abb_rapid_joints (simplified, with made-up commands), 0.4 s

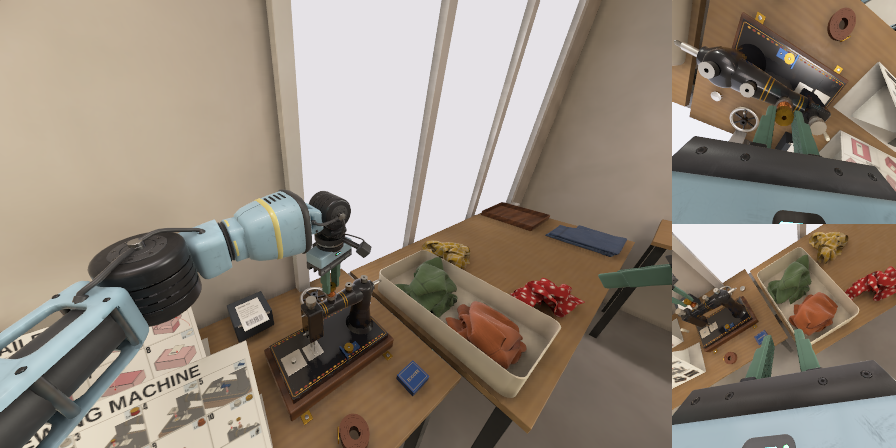R joints 132 96 -89 128 -86 77 22, 375 -409 1249, 66 17 -73, 24 -97 -1, 30. L joints 102 5 -91 57 -87 91 -77, 556 23 1068, 0 -1 -100, -77 64 0, 23. Torso joints 509. Base. Camera 115 2 1465, 89 2 -45, 2 -100 0
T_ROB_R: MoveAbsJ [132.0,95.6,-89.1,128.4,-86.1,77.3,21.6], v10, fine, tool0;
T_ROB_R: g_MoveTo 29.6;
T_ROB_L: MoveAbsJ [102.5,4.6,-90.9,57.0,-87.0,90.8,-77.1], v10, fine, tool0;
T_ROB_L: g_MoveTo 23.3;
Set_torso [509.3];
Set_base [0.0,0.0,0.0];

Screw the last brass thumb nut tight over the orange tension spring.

T_ROB_R: MoveAbsJ [132.0,95.6,-89.1,128.3,-86.1,77.3,21.6], v10, fine, tool0;
T_ROB_L: MoveAbsJ [102.1,4.2,-90.2,56.3,-87.6,91.4,-125.4], v10, fine, tool0;
T_ROB_L: g_MoveTo 17.6;
Set_base [0.0,-0.1,0.0];
